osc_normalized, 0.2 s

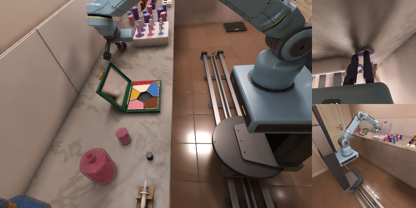R 685 -108 914, 1 -56 -83, 100 0 1, 14. Base. Camera 432 563 1261, 14 -66 -74, -99 -8 -12

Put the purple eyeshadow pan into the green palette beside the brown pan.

[-0.006, 0.018, -0.001, 0.000, 0.000, 0.000, 0.62, 0.000, 0.000, 0.000]
